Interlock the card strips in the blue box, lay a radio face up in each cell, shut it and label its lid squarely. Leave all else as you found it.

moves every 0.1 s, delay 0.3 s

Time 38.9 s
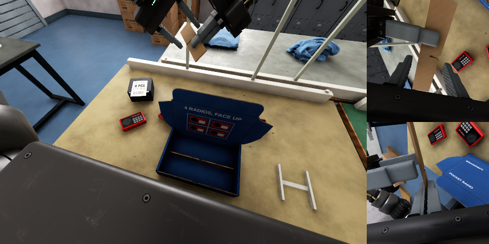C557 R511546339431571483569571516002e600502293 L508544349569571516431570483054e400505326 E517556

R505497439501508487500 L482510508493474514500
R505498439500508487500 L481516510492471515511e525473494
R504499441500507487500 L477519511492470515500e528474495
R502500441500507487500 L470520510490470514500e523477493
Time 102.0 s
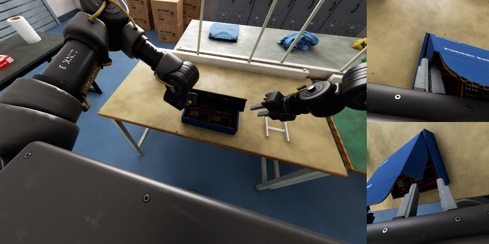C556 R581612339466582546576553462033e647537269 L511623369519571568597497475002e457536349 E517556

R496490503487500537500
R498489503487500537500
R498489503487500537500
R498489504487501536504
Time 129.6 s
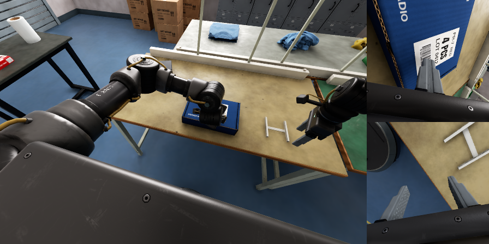C557 R615617310500600499560501580070e647524264 L551634352539574554542433561006e474562346 E517556

L481451525500500500536e470455502
L487471519
L494489508
hold
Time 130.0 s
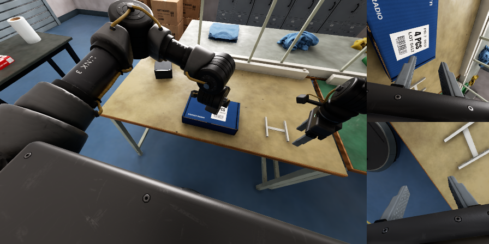C556 R615617311500600500560501580070e646524265 L546610357538574555542433561056e467534347 E517556

hold
hold
hold
hold
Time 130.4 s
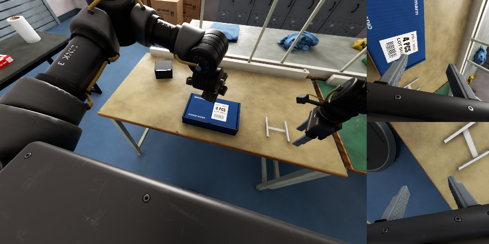C557 R615617310500600500560501580070e647524264 L544605360539574555542433561070e465532347 E517556

L500500500
hold
hold
hold
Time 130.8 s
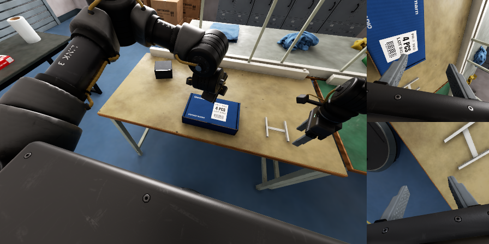C557 R615617310500600500560500580070e647524264 L544605360539574555542433561070e466532347 E517556

hold
hold
hold
hold
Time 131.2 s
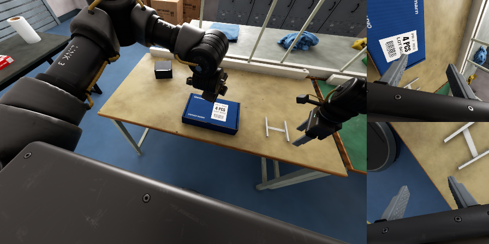C557 R615617310500600500560501580070e647524264 L544605360539574555542433561070e465532347 E517556

hold
hold
hold
hold
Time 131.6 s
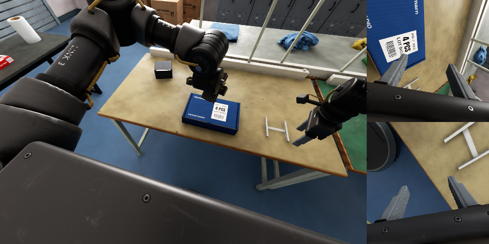C557 R615617310500600500560501580070e647524264 L544605360539574555542433561070e465532347 E517556

hold
hold
hold
hold
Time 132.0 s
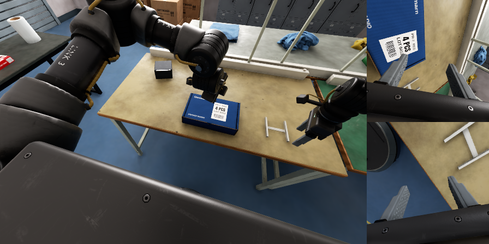C557 R615617310500600500560501580070e647524264 L544605360539574555542433561070e465532347 E517556

done
